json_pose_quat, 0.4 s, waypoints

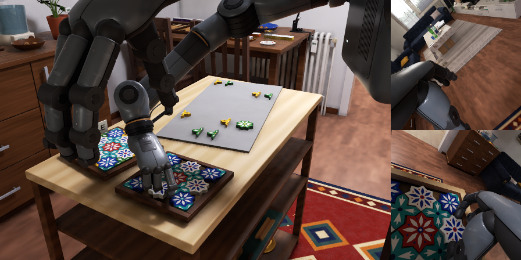R 516 64 803, -1 1 -100, -57 82 1, 26, tips 17 17 108, 27 75 109, 6 45 64, -14 42 56. L 429 443 1162, 0 1 -100, -49 -87 0, 96, tips 17 13 122, 29 -106 123, 6 -107 125, -18 -107 121. Base. Camera 315 716 1285, 16 -89 -44, -99 -17 -1
{"right": {"position": [0.516, 0.064, 0.803], "rotation": [0.004, 0.297, -0.955, -0.006], "gripper": 0.026, "thumb": [0.017, 0.017, 0.108], "index": [0.027, 0.075, 0.109], "middle": [0.006, 0.045, 0.064], "ring": [-0.014, 0.042, 0.056]}, "left": {"position": [0.429, 0.443, 1.162], "rotation": [0.002, -0.967, 0.256, 0.002], "gripper": 0.096, "thumb": [0.017, 0.013, 0.122], "index": [0.029, -0.106, 0.123], "middle": [0.006, -0.107, 0.125], "ring": [-0.018, -0.107, 0.121]}, "base": [0.000, 0.000, 0.000]}

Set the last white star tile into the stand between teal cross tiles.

{"right": {"position": [0.511, 0.043, 0.829], "rotation": [0.004, 0.313, -0.950, -0.002], "gripper": 0.030, "thumb": [0.017, 0.015, 0.108], "index": [0.027, 0.078, 0.109], "middle": [0.006, 0.044, 0.069], "ring": [-0.014, 0.041, 0.060]}, "left": {"position": [0.428, 0.443, 1.162]}, "base": [0.000, 0.000, -0.001]}
